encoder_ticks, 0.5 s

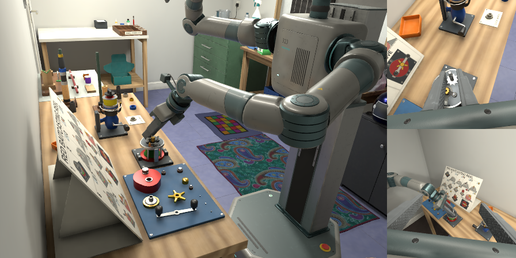R joints 74 70 -13 130 -72 77 34, 458 -267 497, 62 66 -42, 65 -73 -20, 128. L joints 81 28 -89 103 -110 52 20, 666 -40 81, 32 -53 -78, -86 -51 0, 23. Torso joints 627. Base. Camera 952 870 575, -40 -80 -45, -91 42 5
2890,2845,1900,3532,1231,2920,2431,128,2974,2369,1035,3215,792,2636,2273,23,627,0,0,2048

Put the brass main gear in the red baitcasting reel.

2891,2845,1900,3532,1231,2920,2431,128,3000,2374,1048,3225,819,2659,2277,26,627,0,0,2048
